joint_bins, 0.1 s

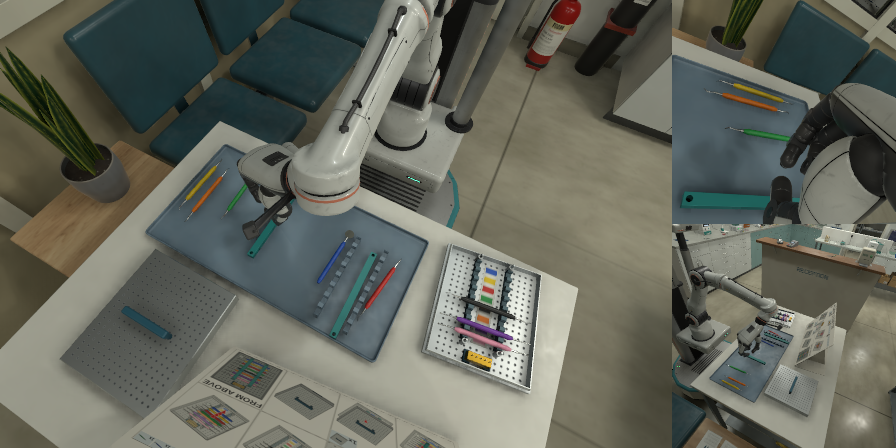R joints -2 18 86 -76 116 83, 581 -130 62, 1 -9 -100, -42 -90 8, 2, tips 25 49 155, 26 84 157, 9 61 105, -14 57 93, -30 56 85. Torso joints 256. Base. Camera 853 142 682, -43 -18 -88, -45 89 4

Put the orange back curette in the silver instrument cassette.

136 126 134 128 109 124 4 128 128 128 128 128 128 128 128 128 128 128 128 128 128 128 128 128 128 128
